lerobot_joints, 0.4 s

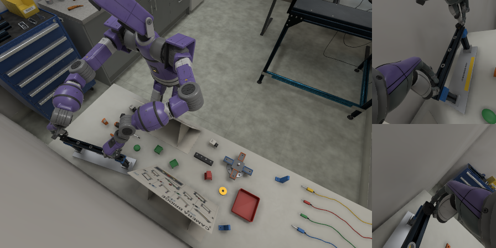R joints 104 6 -74 44 38 -107 106, 654 -150 208, 0 0 -100, 23 -97 0, 5, tips 7 40 121, 24 64 125, 5 56 122, -10 43 56. L joints 126 45 -114 94 84 -40 23, 589 150 209, 1 0 -100, -86 50 -1, 14, tips 15 -35 123, 23 -58 124, 8 -69 126, -10 -43 56. Torso joints 461. Base. Camera 725 619 1063, -45 -26 -85, -50 87 1
{"right_j1.pos": 104.0, "right_j2.pos": 6.2, "right_j3.pos": -73.8, "right_j4.pos": 44.3, "right_j5.pos": 37.5, "right_j6.pos": -107.0, "right_j7.pos": 105.9, "right_grip.pos": 5, "right_thumb_x.pos": 6.8, "right_thumb_y.pos": 40.3, "right_thumb_z.pos": 120.6, "right_index_x.pos": 24.0, "right_index_y.pos": 63.8, "right_index_z.pos": 125.1, "right_middle_x.pos": 5.5, "right_middle_y.pos": 56.4, "right_middle_z.pos": 122.1, "right_ring_x.pos": -10.3, "right_ring_y.pos": 42.8, "right_ring_z.pos": 55.6, "left_j1.pos": 126.1, "left_j2.pos": 45.4, "left_j3.pos": -114.2, "left_j4.pos": 94.0, "left_j5.pos": 84.4, "left_j6.pos": -39.7, "left_j7.pos": 23.5, "left_grip.pos": 14, "left_thumb_x.pos": 15.2, "left_thumb_y.pos": -34.7, "left_thumb_z.pos": 122.6, "left_index_x.pos": 23.5, "left_index_y.pos": -57.7, "left_index_z.pos": 123.6, "left_middle_x.pos": 7.8, "left_middle_y.pos": -69.1, "left_middle_z.pos": 125.8, "left_ring_x.pos": -9.9, "left_ring_y.pos": -43.5, "left_ring_z.pos": 55.6, "t1.pos": 460.6, "forward.pos": 0.0, "left.pos": 0.0, "turn_left.pos": 0.0}

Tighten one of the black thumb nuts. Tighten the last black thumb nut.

{"right_j1.pos": 104.6, "right_j2.pos": 3.3, "right_j3.pos": -73.6, "right_j4.pos": 38.6, "right_j5.pos": 37.3, "right_j6.pos": -106.8, "right_j7.pos": 106.9, "right_grip.pos": 9, "right_thumb_x.pos": 15.2, "right_thumb_y.pos": 35.8, "right_thumb_z.pos": 123.1, "right_index_x.pos": 23.5, "right_index_y.pos": 59.3, "right_index_z.pos": 124.8, "right_middle_x.pos": 6.2, "right_middle_y.pos": 58.8, "right_middle_z.pos": 124.3, "right_ring_x.pos": -10.3, "right_ring_y.pos": 41.9, "right_ring_z.pos": 58.0, "left_j1.pos": 126.1, "left_j2.pos": 45.6, "left_j3.pos": -114.2, "left_j4.pos": 93.7, "left_j5.pos": 84.9, "left_j6.pos": -39.9, "left_j7.pos": 22.7, "left_grip.pos": 0, "left_thumb_x.pos": 8.4, "left_thumb_y.pos": -43.0, "left_thumb_z.pos": 119.4, "left_index_x.pos": 22.5, "left_index_y.pos": -54.3, "left_index_z.pos": 122.6, "left_middle_x.pos": 6.5, "left_middle_y.pos": -52.7, "left_middle_z.pos": 118.9, "left_ring_x.pos": -9.9, "left_ring_y.pos": -43.5, "left_ring_z.pos": 55.6, "t1.pos": 460.5, "forward.pos": 0.0, "left.pos": 0.0, "turn_left.pos": 0.0}
